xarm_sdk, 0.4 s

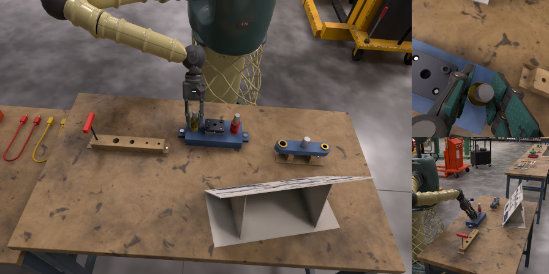R 610 -258 948, 55 -3 -83, -6 -100 -1, 28. Camera 1292 -349 1744, -60 12 -79, 13 99 6
arm.set_servo_cartesian([609.7, -257.7, 947.9, -179.3, -33.7, -4.0])
arm.set_gripper_position(209)

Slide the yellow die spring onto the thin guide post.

arm.set_servo_cartesian([609.5, -257.2, 943.6, -178.8, -33.4, -4.3])
arm.set_gripper_position(309)
